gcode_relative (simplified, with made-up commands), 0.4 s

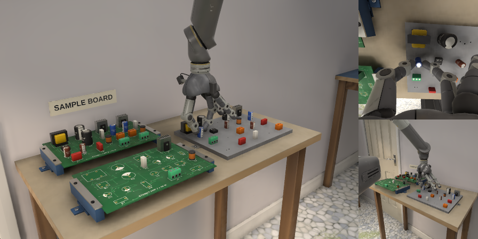R 538 -278 38, 0 0 -100, -63 -77 0, 15, tips 0 -19 176, 30 125 157, 0 19 179, -30 125 157. Base. Camera 395 658 404, 21 -92 -34, -98 -21 -2

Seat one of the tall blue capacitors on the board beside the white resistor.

G91 G1 X0.5 Y1.7 Z10.4 A0.0 B0.0 C0.5 S0.0
M100 (thumb) 0.0 5.6 -2.8
M100 (index) 0.0 -8.2 6.7
M100 (middle) 0.0 -9.4 -4.7
M100 (ring) 0.0 -9.2 8.1
